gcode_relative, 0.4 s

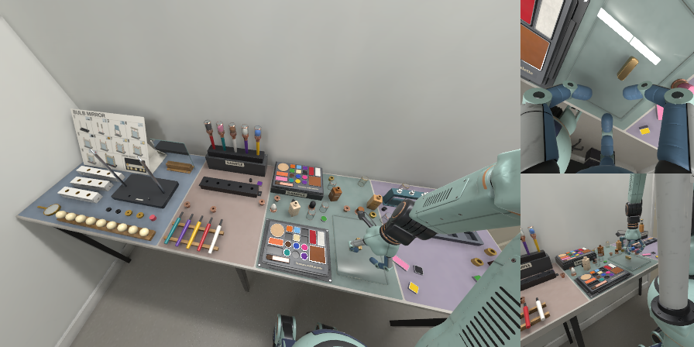R 310 -100 71, 0 4 -100, 7 -100 -4, 47, tips 0 -32 133, 28 16 133, -27 15 132. Base. Camera 49 224 713, 65 12 -75, 18 -98 0

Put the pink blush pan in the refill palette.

G91 G1 X4.3 Y-92.2 Z-5.5 A0.4 B0.2 C-7.4 S47.4
